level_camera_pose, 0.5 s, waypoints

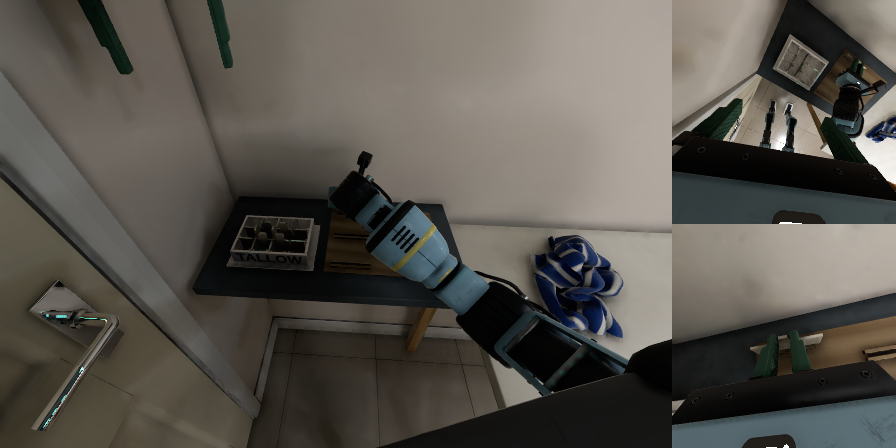R 46 440 544, 6 65 76, 100 -1 -8, 17. L -199 84 382, 0 100 0, 97 0 23, 110. Base. Camera 498, 0 70 72, 100 0 0
R511610386506565576600499492017 L450521346500600500597500523110 B500500500

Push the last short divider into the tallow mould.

R510600385500566575600499501000
